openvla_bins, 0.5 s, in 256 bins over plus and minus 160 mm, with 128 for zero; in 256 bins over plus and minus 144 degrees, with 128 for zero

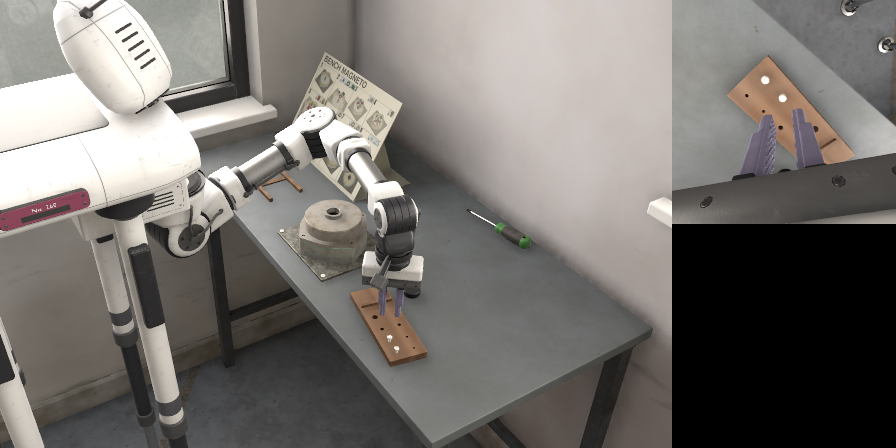R 106 166 1434, 0 81 58, -99 -9 12, 18. Base. Camera 1065, 0 -82 -57

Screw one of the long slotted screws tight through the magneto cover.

129 154 143 128 128 128 42 128 128 128
